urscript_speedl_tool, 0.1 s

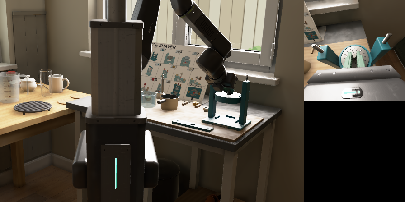R 323 349 1455, 50 61 62, 78 0 -63, 13. Base. Camera 505, 1 27 96, 100 -3 0

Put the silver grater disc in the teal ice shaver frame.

speedl(in_tool([-0.016, 0.001, 0.018, 0.00, 0.00, 0.00]), a=5)
rq_move(255)
set_base([0.000, 0.000, 0.00])
